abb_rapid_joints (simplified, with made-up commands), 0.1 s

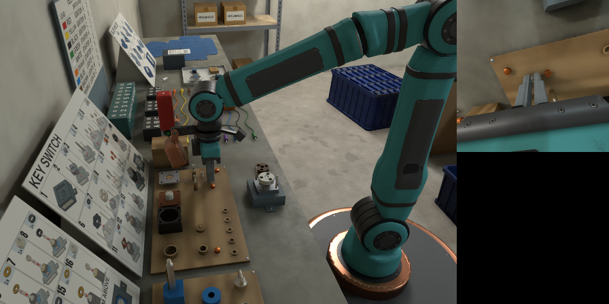R joints 24 -6 120 0 66 -9, 526 -208 21, 0 0 -100, 26 97 0, 7. Camera 791 529 596, -34 -77 -54, -91 41 -1
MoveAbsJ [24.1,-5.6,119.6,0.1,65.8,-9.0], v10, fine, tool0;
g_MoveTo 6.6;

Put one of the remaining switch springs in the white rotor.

MoveAbsJ [24.2,-5.8,119.1,0.1,66.6,-9.1], v20, fine, tool0;
g_MoveTo 0.0;
